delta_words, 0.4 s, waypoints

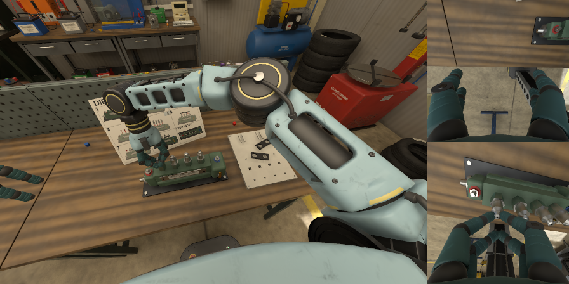R -187 417 247, 11 97 -22, 91 -1 41, 6, tips 18 -11 131, 19 10 130, -19 6 128, -19 -5 128. L -442 290 94, 0 100 0, 98 0 22, 112, tips 19 66 131, 19 -66 131, -19 -66 131, -19 66 131. Base. Head -13 52. Camera 596, 0 78 62, 100 0 0

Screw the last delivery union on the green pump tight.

R left 4 up 2 near 1 tipnear 1 cw 17 open 11t500494500i500507500m500508501r500492501 L right 0 B500500500
